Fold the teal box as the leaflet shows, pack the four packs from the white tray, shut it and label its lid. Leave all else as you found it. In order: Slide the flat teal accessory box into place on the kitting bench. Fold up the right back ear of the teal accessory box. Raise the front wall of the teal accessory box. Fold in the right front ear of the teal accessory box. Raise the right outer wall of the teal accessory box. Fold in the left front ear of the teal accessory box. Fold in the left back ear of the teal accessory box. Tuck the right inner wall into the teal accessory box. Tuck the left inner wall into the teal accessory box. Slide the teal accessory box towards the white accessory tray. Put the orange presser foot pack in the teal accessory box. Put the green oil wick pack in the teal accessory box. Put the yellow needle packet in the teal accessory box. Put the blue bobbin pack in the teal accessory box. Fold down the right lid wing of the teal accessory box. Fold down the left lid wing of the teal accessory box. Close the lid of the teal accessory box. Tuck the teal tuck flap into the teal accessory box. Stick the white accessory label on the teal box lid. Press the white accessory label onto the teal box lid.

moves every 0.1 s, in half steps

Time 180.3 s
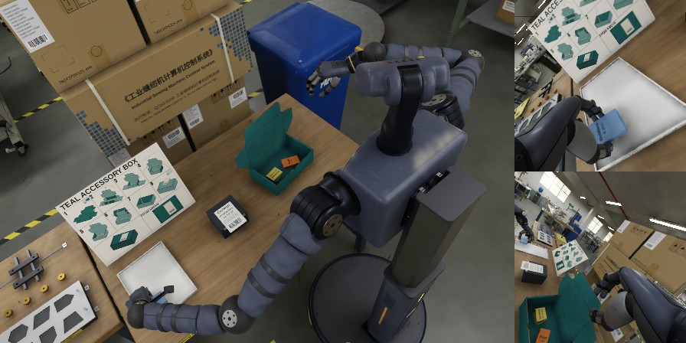C552 R524716495450587498413450497025t515527624i524567625m506567625r490540566l478539560e646705495 L366800348500600500563500423043t515482624i523424625m506424625r490460562l479460556e455733316

L516418512r500500497l500500498
L539426533500502500500r500500497l500500498
L563444554
L575456563502502499500r500499497l500499498
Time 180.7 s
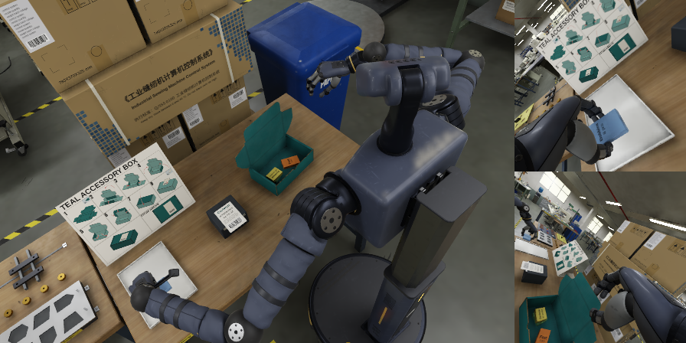C552 R524716495450587498413450497025t515527624i524567625m506567625r490540566l478539560e646705495 L376785356500600500563500422043t515483624i523425625m506425625r490460559l479460553e460726305

L579464566
L580470567502502499500e526492473
L579474570500504500500t500489499r500499499l500499498
L580476572
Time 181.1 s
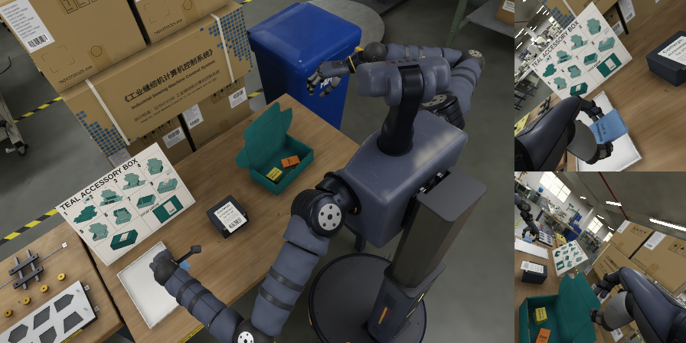C552 R524716495450587498413450497025t515527624i524567625m506567625r490540566l478539560e646705495 L393779371500600500561500421043t515483624i523425625m506425625r490459557l478458551e466725299

L580480572502502499500
L580482572t500488498m500505499r499498499
L578482573501502497500
L578484575
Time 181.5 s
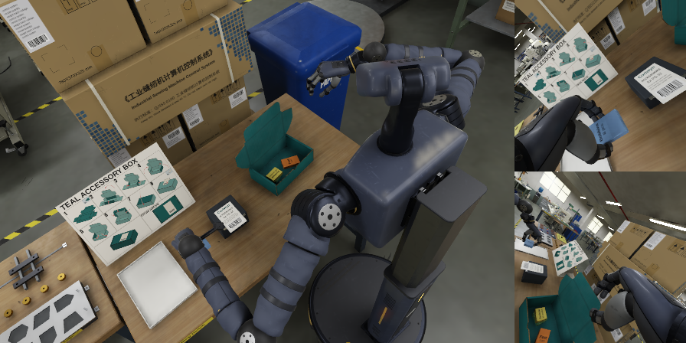C552 R524715495450587499413450497025t515527624i524567625m506567625r490540566l478539560e646705495 L411775387500600501560500420043t515483624i523425625m506425625r490457556l478458550e467726299

L578486575500504500500
L576486576
L574486577
L574488577502502499500
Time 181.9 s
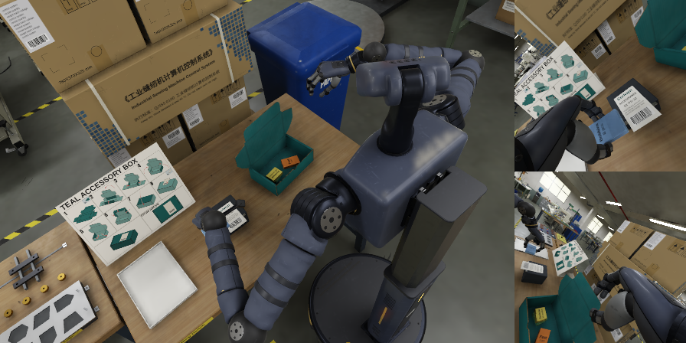C552 R524716495450587499413450497025t515527624i524567625m506567625r490540566l478539560e646705495 L427772404500600500559500419043t515483624i523425625m506425625r490457556l478458550e462728305

L574492577
L572494578502502499500
L572496581
L570498582499504498500
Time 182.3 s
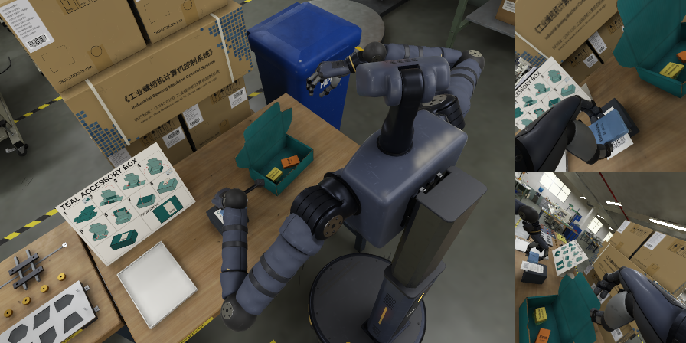C552 R524716495450587499413450497025t515527624i524567625m506567625r490540566l478539560e646705495 L443771421500600501558501418043t515483624i523425625m506425625r490457556l478458550e455736319

L569498585
L567498586
L567498589502502499500
L566500587502504499500
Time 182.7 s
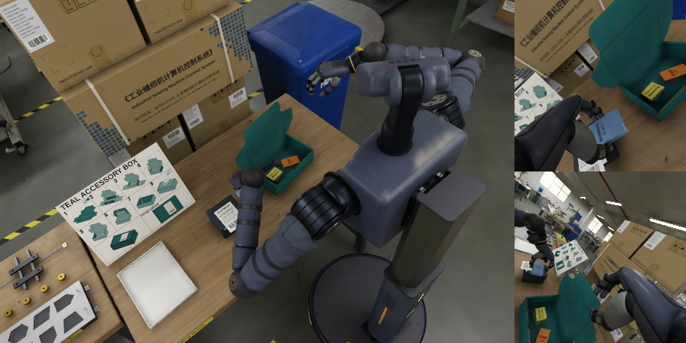C552 R524716495450587499413450497025t515527624i524567625m506567625r490540566l478539560e646705495 L457771440501600501556500417043t515483624i523425625m506425625r490457556l478458550e456751342

L566502587
L564502588501502502500
L562504589501502502500t502488498
L561508587500504500500
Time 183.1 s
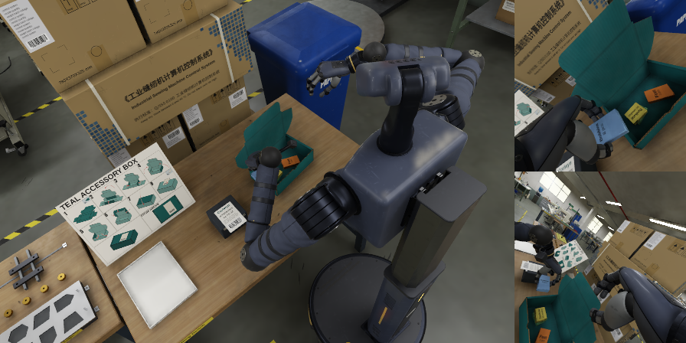C552 R524716495450587499413450497025t515527624i524567625m506567625r490540566l478539560e646705495 L471772460500600500555500416043t515483624i523425625m506425625r490457556l478458550e463758366

L560512588
L558512589502502499500
L558514589
L558520589502502499500
